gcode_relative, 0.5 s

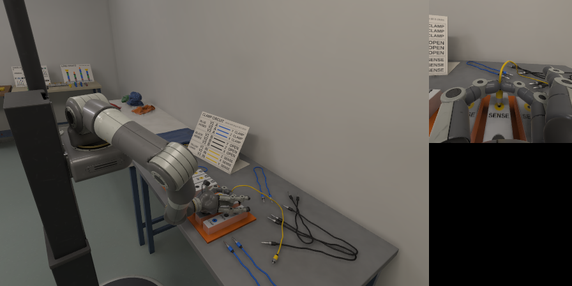R 546 -188 960, 100 -6 -6, -6 -100 0, 0, tips 0 -13 158, 30 95 176, 0 8 161, -30 97 176. Base. Camera -81 -865 1619, 56 72 -41, 80 -60 3

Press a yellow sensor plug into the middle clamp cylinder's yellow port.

G91 G1 X-6.2 Y-0.5 Z-6.5 A-0.1 B0.5 C0.0 S0.0
